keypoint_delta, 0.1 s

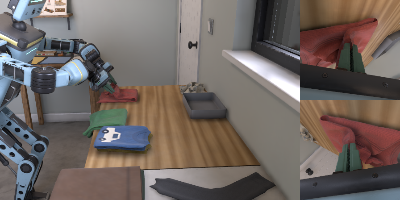R -216 534 1535, 58 71 40, -76 65 -4, 3. L -218 535 1671, 62 71 -33, 76 -64 5, 3. Base. Camera 602, 0 36 93, 100 0 0

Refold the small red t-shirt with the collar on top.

R495516500500501500507496500 L496517500500501500507496500
